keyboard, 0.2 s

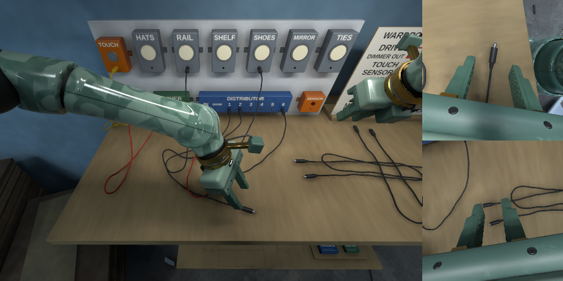R 314 265 344, -1 85 52, 100 1 -1, 24. L 68 405 226, 45 87 -18, -37 1 -93, 46. Base. Head 0 45. Camera 469, 0 71 71, 100 0 0

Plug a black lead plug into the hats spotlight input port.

L> d6 f17 s3 q2
